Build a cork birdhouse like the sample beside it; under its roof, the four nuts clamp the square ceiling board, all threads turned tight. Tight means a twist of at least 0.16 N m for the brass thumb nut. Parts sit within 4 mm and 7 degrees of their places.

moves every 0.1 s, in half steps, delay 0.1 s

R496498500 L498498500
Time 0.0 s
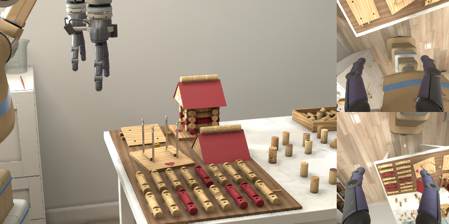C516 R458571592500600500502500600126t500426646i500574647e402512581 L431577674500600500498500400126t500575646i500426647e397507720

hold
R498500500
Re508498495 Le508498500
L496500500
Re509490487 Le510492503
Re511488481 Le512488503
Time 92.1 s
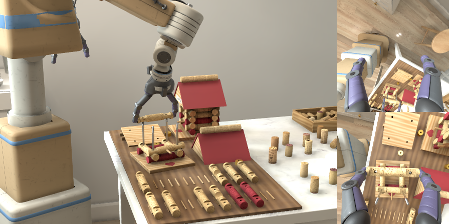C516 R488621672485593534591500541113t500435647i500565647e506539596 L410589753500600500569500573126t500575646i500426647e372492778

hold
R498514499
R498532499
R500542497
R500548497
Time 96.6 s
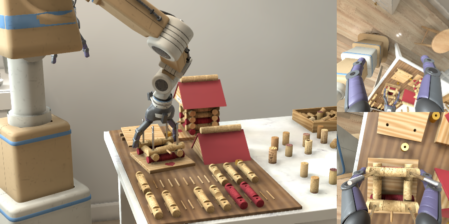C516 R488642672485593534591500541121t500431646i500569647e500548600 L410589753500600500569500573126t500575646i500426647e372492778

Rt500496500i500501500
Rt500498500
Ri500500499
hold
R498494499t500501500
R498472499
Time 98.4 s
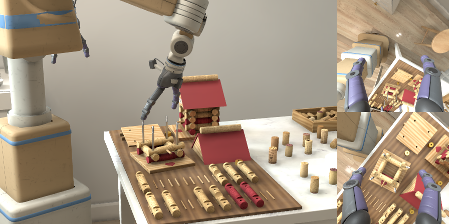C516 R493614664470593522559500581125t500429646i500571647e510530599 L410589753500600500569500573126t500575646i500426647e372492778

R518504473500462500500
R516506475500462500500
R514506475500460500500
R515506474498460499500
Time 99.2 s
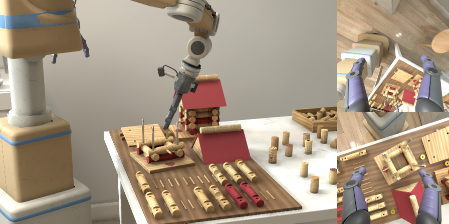C516 R500618653462592502504500600125t500429646i500571647e510526609 L410589753500600500569500573126t500575646i500426647e372492778

R514504475498462499500
R514504475500462500500
R515506474501462498500e498488533
R515506474501460498500
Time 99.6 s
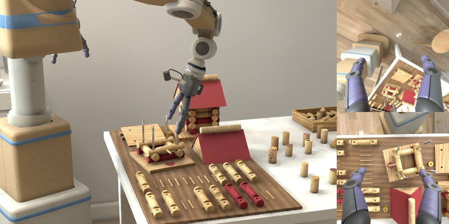C516 R504619648463593491476500597125t500429646i500571647e509524615 L410589753500600500569500573126t500575646i500426647e372492778

R514504475500460500500
R514504475500462500500
R512506474498462499500
R512506474498460499500
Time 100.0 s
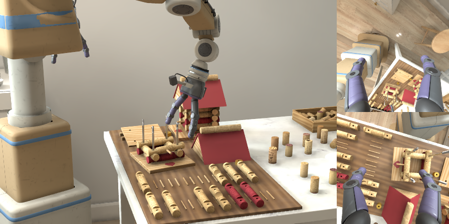C516 R507621643467592481449500586125t500429646i500571647e508523619 L410589753500600500569500573126t500575646i500426647e372492778

R513506472500460500500
R513504472500460500500
R512504474501462498500
R513506472501462498500
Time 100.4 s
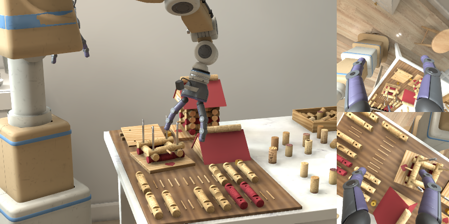C516 R511623637474593472426499567125t500429646i500571647e507522621 L410589753500600500569500573126t500575646i500426647e372492778

R513506472498462499500
R513506472498460499500
R514504475500462500500
R512504474500462500500
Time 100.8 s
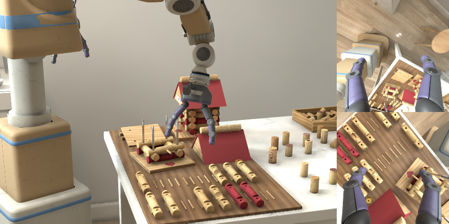C516 R514625632483593466410500543125t500429646i500571647e507521622 L410589753500600500569500573126t500575646i500426647e372492778

R513506472500462500500
R513506472500462500500
R512504474501462498500e505504486
R512504474501462498500e506508479
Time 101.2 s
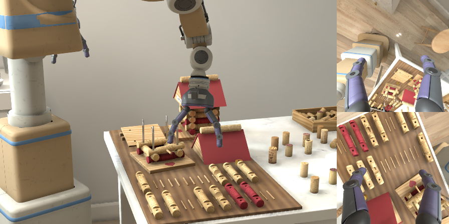C516 R518626626494593463401500516125t500429646i500571647e508521619 L410589753500600500569500573126t500575646i500426647e372492778

R513506472500460500500e504508481
R513506472500460500500e505504484
R512506471500460500500e506508479
R513506472500462500500e506512469
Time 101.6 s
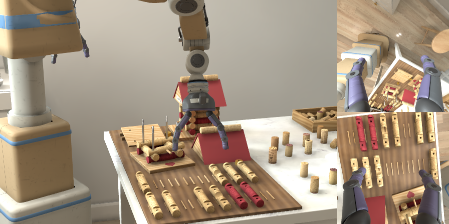C516 R521628621505593463401499486125t500429646i500571647e510522614 L410589753500600500569500573126t500575646i500426647e372492778

R513506472500462500500e505512466
R514506471501462498500e506508462
R513504472501462498500e505506466
R513504472500462500500e504504465
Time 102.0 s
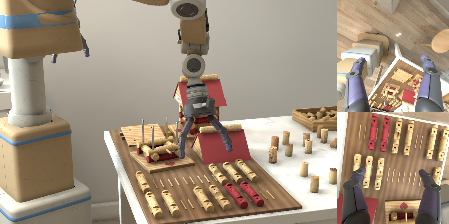C516 R525630615515593466409500459125t500429646i500571647e511523606 L410589753500600500569500573126t500575646i500426647e372492778

R513506472500460500500e503506462
R513506472500460500500e501510458
R513506472501462498500e500508453
R513506472501462498500e500502453
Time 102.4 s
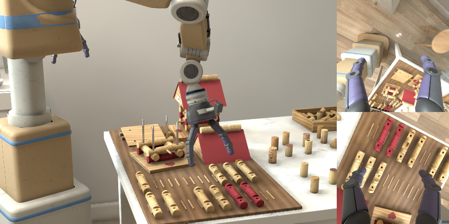C516 R528631610525593471425500434125t500429646i500571647e512524596 L410589753500600500569500573126t500575646i500426647e372492778

R513506472500460500500e499500452
R513506472500460500500e495504446
R512504474500464500500e496498452
R508502483500476500500e498496473
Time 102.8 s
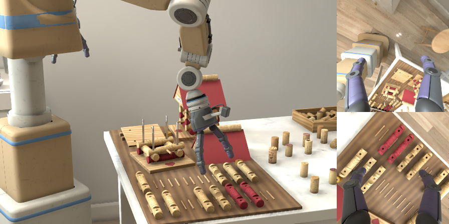C516 R532633604531593479446499416125t500429646i500571647e511525585 L410589753500600500569500573126t500575646i500426647e372492778

R502498494e500496493
hold
hold
hold
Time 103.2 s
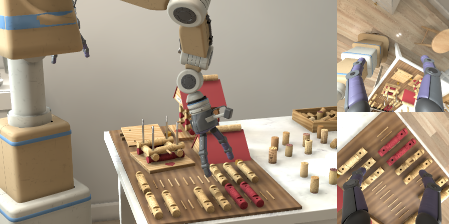C516 R532633604532593480449499414125t500429646i500571647e511524584 L410589753500600500569500573126t500575646i500426647e372492778

hold
R504500488501484498500e494504475
R511504478501468498500e490500453
R513506472502462501500e486500442
R514506471502460501500e483502445
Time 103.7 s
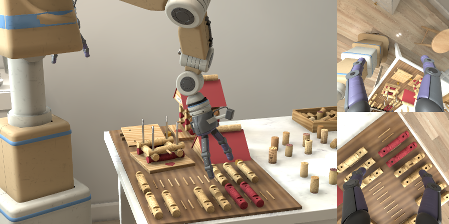C516 R534634601535593486462500407125t500429646i500571647e509524576 L410589753500600500569500573126t500575646i500426647e372492778

R514506471500460500500e482500447
R513504472501460498500e483498455
R513504472501460498500e482496457
R513506472500460500500e482500461
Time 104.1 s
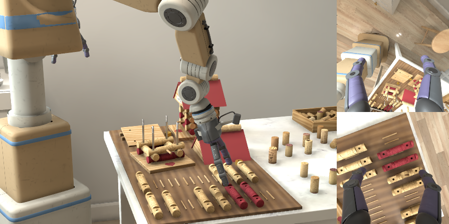C516 R538636596537593496491500400125t500429646i500571647e505523565 L411589753500600500568500573126t500575646i500426647e372492778

R515504474500462500500
R514504475501464498500
R508510483501472498500
R502514491500482500500
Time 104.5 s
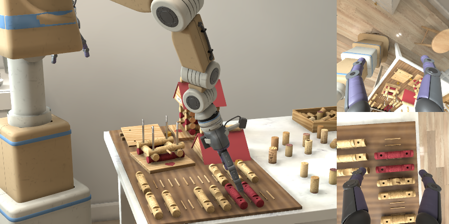C516 R541638590537593506517500402125t500429646i500571647e503523560 L411589753500600500569500573126t500575646i500426647e372492778

hold
R498500499500498500500
hold
hold
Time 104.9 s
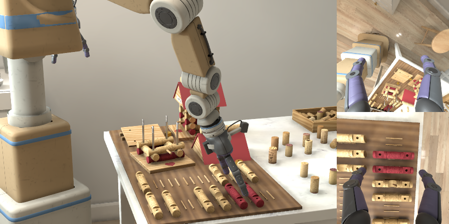C516 R541640590537593508523500403125t500429646i500571647e503524561 L411589753500600500569500573126t500575646i500426647e372492778

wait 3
R496498502
hold
hold
R497496500
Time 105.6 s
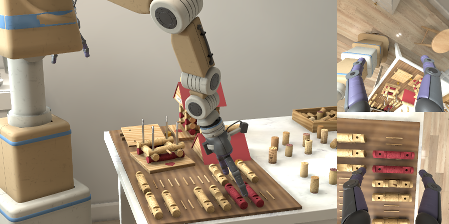C516 R541640590537593508523500403125t500429646i500571647e503524561 L411589753500600500569500573126t500575646i500426647e372492778

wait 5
R500510500
R501524498
R501530498
R500530500
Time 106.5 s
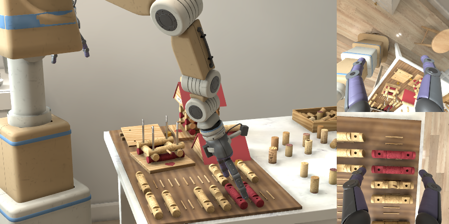C516 R542644590537593508523500403125t500429646i500571647e503528564 L411589753500600500569500573126t500575646i500426647e372492778

R499526502
R497522500
hold
R497500500
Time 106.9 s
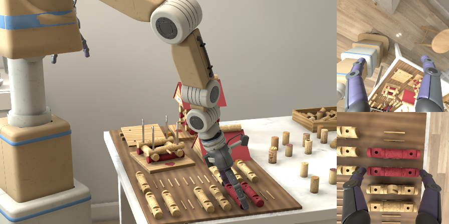C516 R542650590537593508523500403125t500429646i500571647e503532567 L411589753500600500569500573126t500575646i500426647e372492778

hold
hold
Rt500505500i500495500
hold
Rt500505500
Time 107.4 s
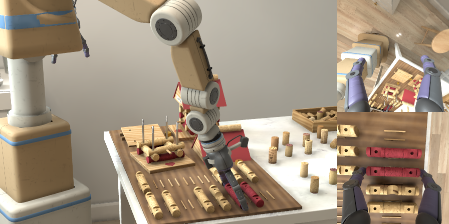C516 R542650590537593508523500403118t500432646i500567647e503532567 L411589753500600500569500573126t500575646i500426647e372492778

Rt500500501i500499500
Rt500512503i500479504
Rt500526503i500457502
Rt500538502i500442497
hold
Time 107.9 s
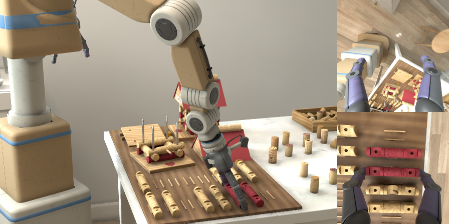C516 R542650590537593508523500403113t500435647i500565647e503532567 L411589753500600500569500573126t500575646i500426647e372492778

R497486500t500538500i500442495
R498464499
R498436499t500537500
R497410500
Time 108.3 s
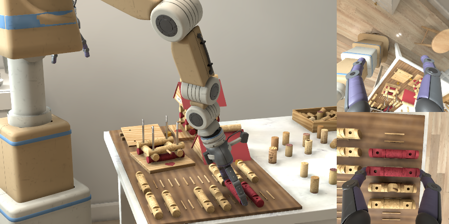C516 R542643590537593508523500403113t500435647i500565647e503527563 L411589753500600500569500573126t500575646i500426647e372492778

R490398513502498501500
R479400534502496501500
R465422556500494500500
R454448578500494500500
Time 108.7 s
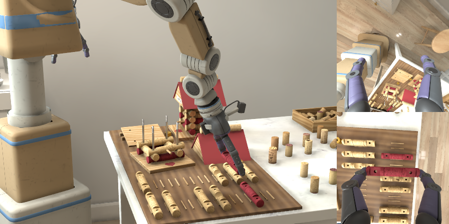C516 R538624596537592510525500403113t500435647i500565647e501516554 L410589753500600500568500573126t500575646i500426647e372492778

R446468589499494502500
R443478593499494502500e535506561
R442480594500494500500e537508575
R442480594500494500500e537508588
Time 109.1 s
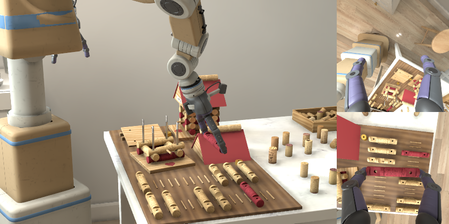C516 R526619616536593511530500405113t500435647i500565647e507517565 L411589753500600500569500573126t500575646i500426647e372492778

R443480593500494500500e531514596
R443480590500494500500e525514604
R441480593500494500500
R443480593500494500500
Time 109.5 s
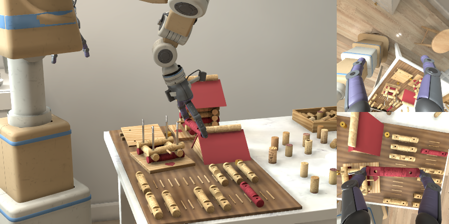C516 R514615636535593513534500406113t500435647i500565647e512519586 L411589753500600500569500573126t500575646i500426647e372492778

R442480594500494500500
R442480591499494502500e489500629
R444484588499494502500e480486627
R447486585500494500500e471482618
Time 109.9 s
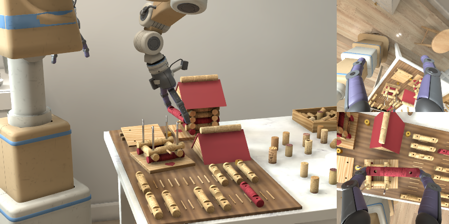C516 R502612656534593515539500408113t500435647i500565647e511519613 L410589753500600500569500573126t500575646i500426647e372492778

R458498566e467486595
R474516538500498500500e478496556
R488522513
hold
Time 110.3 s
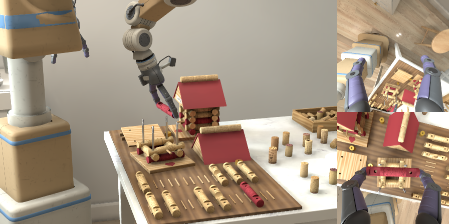C516 R496614666534593515541500409113t500435647i500565647e506518627 L410589753500600500569500573126t500575646i500426647e372492778

hold
R500498497
hold
hold
hold
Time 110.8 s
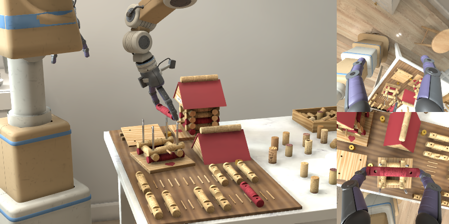C516 R496614666534593515541500409113t500435647i500565647e506519626 L410589753500600500568500573126t500575646i500426647e372492778

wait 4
R499498494
hold
hold
hold
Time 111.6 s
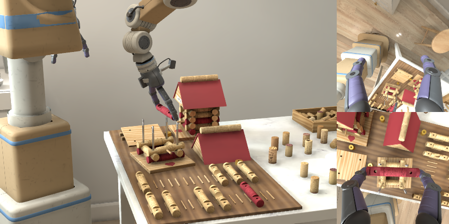C516 R497615666534593515541500409113t500435647i500565647e506519626 L410589753500600500569500573126t500575646i500426647e372492778

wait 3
R510504503
R519512504
R518516503
R512514501
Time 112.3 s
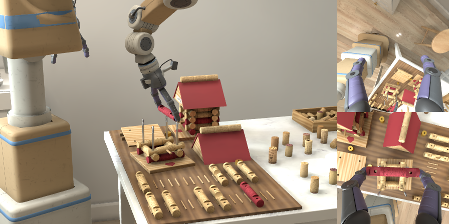C516 R499617666534593515541500409113t500435647i500565647e506520625 L410589753500600500569500573126t500575646i500426647e372492778

R506512499
R501510498
R498510499
R498508499
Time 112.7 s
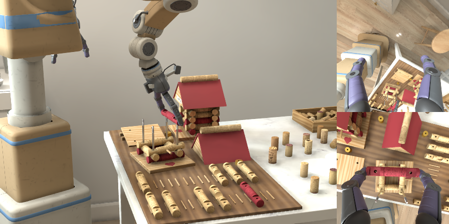C516 R500620667534593515541500409113t500435647i500565647e506522625 L410589753500600500569500573126t500575646i500426647e372492778

hold
hold
R498498496
hold
R500502497
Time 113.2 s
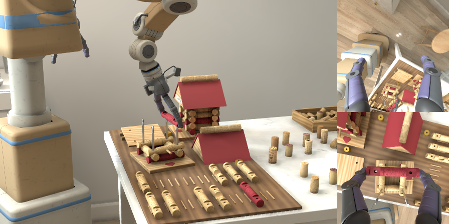C516 R500621667534593515541500409113t500435647i500565647e506522624 L410589753500600500569500573126t500575646i500426647e372492778

R498516499
R498534499
R498548496
R500554497
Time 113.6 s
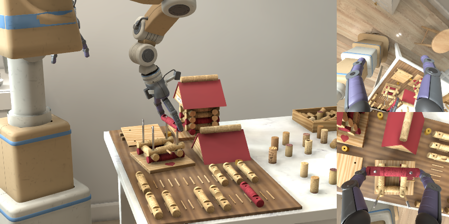C516 R500626667534593515541500409113t500435647i500565647e504527625 L410589753500600500569500573126t500575646i500426647e372492778

R500550497
R500544497
R498532496
R498520496
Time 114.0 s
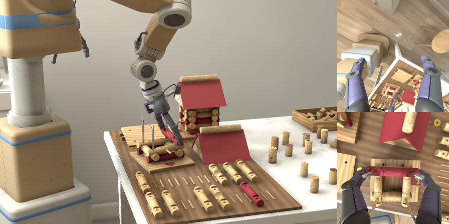C516 R500637667534593515541500409113t500435647i500565647e502533625 L410589753500600500569500573126t500575646i500426647e372492778

hold
R498502499
hold
hold
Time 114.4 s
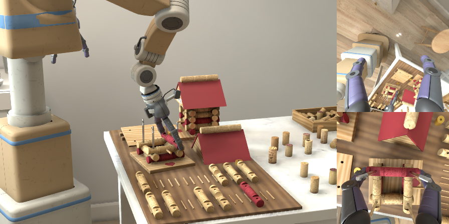C516 R500639667534593515541499409113t500435647i500565647e501534625 L410589753500600500569500573126t500575646i500426647e372492778

Rt500528502i500455500
Rt500509502i500485503
Rt500499500i500501500
Rt500497500i500503500
Rt500495500i500504501
hold
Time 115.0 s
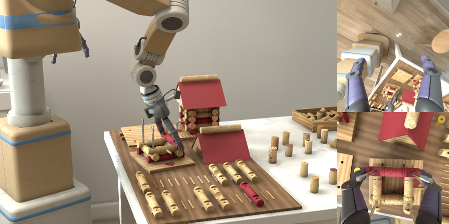C516 R500639667534593515541500409119t500433646i500569647e501534625 L410589753500600500569500573126t500575646i500426647e372492778

Rt500496500
Ri500499500
Rt500499500
R500496497i500500499
R500492497
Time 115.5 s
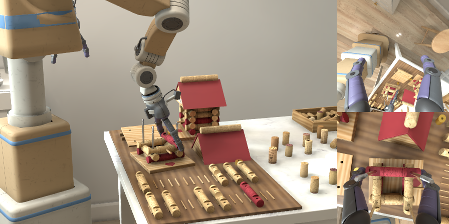C516 R500639667534593515541500409125t500428646i500570647e501534625 L410589753500600500569500573126t500575646i500426647e372492778

R500472497
R500446497
R500416497
R502398494
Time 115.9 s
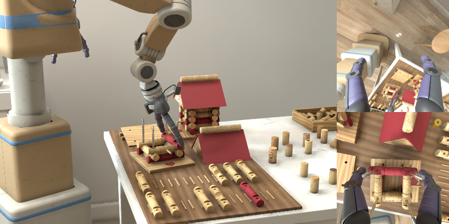C516 R500631667534593516541500409126t500428646i500571647e504528624 L410589753500600500569500573126t500575646i500426647e372492778

R515400476498502499500
R532418454498504499500
R547464430500506500500
R557506413500506500500
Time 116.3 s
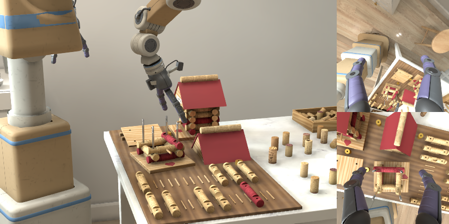C516 R505613661535593516539501408126t500428646i500571647e511517614 L410589753500600500569500573126t500575646i500426647e372492778

R562528407499506502500e516500402
R561530408500506500500e509500402
R560530410500506500500e499514392
R561532408500506500500e490518393
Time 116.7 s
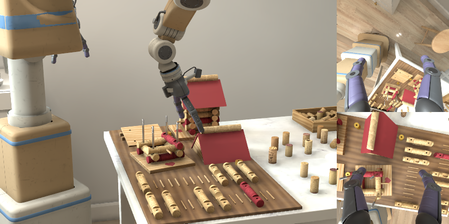C516 R518619642535593513535500406126t500428646i500571647e513518592 L410589753500600500569500573126t500575646i500426647e372492778

R561534408500506500500e487510408
R559530411501506498500e481510418
R559530411501506498500e478512429
R561532408500506500500
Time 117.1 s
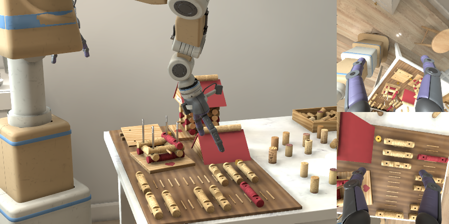C516 R532626622536593511530500405126t500428646i500571647e509520573 L410589753500600500569500573126t500575646i500426647e372492778

R560532410500506500500
R557530413501506498500
R557530413501506498500
R551528421500506500500
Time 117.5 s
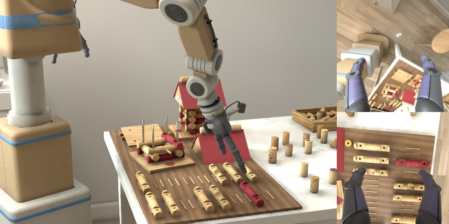C516 R545634603536593510526500403126t500428646i500571647e506522566 L411589753500600500569500573126t500575646i500426647e372492778

R536524442
R518522469
R507512488500502497500
hold
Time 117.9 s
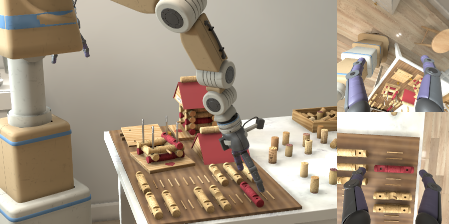C516 R552640592536593509524500403126t500428646i500571647e505526567 L411589753500600500569500573126t500575646i500426647e372492778

hold
R497496500500500500500
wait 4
R496496502
R495496504
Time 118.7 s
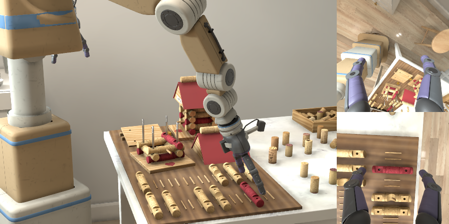C516 R552640592536593509523500403126t500428646i500571647e505526567 L411589753500600500569500573126t500575646i500426647e372492778

hold
hold
hold
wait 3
R500510500
